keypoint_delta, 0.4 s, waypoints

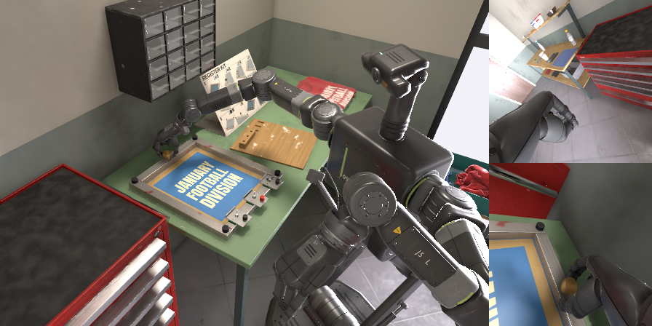R -272 921 1224, 1 100 0, -100 1 -7, 39, tips 15 20 125, 24 74 125, 7 74 125, -10 40 66, -21 39 60. L 108 574 373, 0 100 0, 87 0 49, 0, tips 13 -49 121, 21 -45 123, 5 -50 125, -12 -51 122, -28 -88 110. Base. Camera 975, 3 61 79, 100 -5 0

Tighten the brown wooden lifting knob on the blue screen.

R499500501494500530505499470t500500499i500501500m500500500l500500500 L500500500504500503496500498t508467477i498518490m500512494r500500500l500501501 B500500500
